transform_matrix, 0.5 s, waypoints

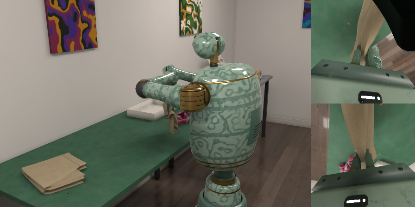R 487 -301 216, 9 -10 -99, 79 61 1, 13. L 399 -162 216, 12 -12 -99, -79 -61 -2, 14. Base. Camera -504 1403 764, 52 -81 -27, -84 -53 -3
right matrix: -0.602 0.793 0.089 0.487 0.786 0.609 -0.104 -0.301 -0.137 0.007 -0.991 0.216; gripper: 0.013
left matrix: 0.602 -0.790 0.116 0.399 -0.782 -0.613 -0.118 -0.162 0.164 -0.020 -0.986 0.216; gripper: 0.014
base: 0.000 0.000 0.000

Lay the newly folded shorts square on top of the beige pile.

right matrix: -0.640 0.762 0.100 0.485 0.756 0.647 -0.102 -0.322 -0.142 0.010 -0.990 0.216; gripper: 0.007
left matrix: 0.641 -0.758 0.121 0.391 -0.750 -0.652 -0.113 -0.187 0.164 -0.018 -0.986 0.218; gripper: 0.008
